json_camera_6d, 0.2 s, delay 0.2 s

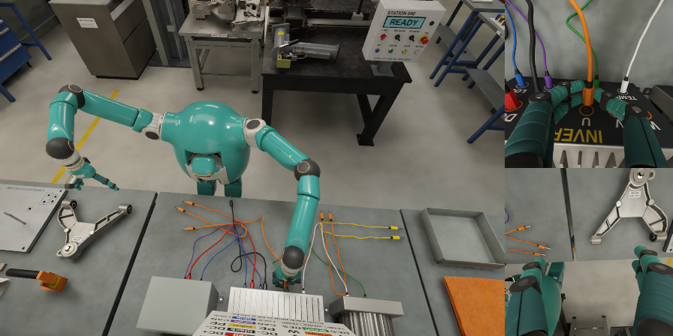R -621 75 977, 0 59 81, -100 -7 5, 126, tips 0 -75 146, 12 74 147, -12 74 147. L 127 446 949, -2 68 73, 100 7 -4, 11, tips 0 14 145, 12 -14 146, -12 -15 146. Base. Camera 1972, 0 -60 -80
{"right": {"position": [-0.621, 0.075, 0.977], "rotation": [-0.083, 0.804, -0.588, -0.997, -0.070, 0.045], "gripper": 0.126, "thumb": [0.000, -0.075, 0.146], "index": [0.012, 0.074, 0.147], "middle": [-0.012, 0.074, 0.147]}, "left": {"position": [0.127, 0.446, 0.949], "rotation": [0.075, -0.727, 0.682, 0.997, 0.065, -0.040], "gripper": 0.011, "thumb": [0.000, 0.014, 0.145], "index": [0.012, -0.014, 0.146], "middle": [-0.012, -0.015, 0.146]}, "base": [0.000, 0.000, 0.000]}

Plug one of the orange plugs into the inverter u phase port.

{"right": {"position": [-0.621, 0.075, 0.977], "rotation": [-0.083, 0.804, -0.588, -0.997, -0.070, 0.045], "gripper": 0.126, "thumb": [0.000, -0.075, 0.146], "index": [0.012, 0.074, 0.147], "middle": [-0.012, 0.074, 0.147]}, "left": {"position": [0.125, 0.462, 0.937], "rotation": [0.075, -0.727, 0.683, 0.997, 0.065, -0.040], "gripper": 0.000, "thumb": [0.000, -0.016, 0.129], "index": [0.012, 0.010, 0.134], "middle": [-0.012, 0.010, 0.134]}, "base": [0.000, 0.000, 0.000]}
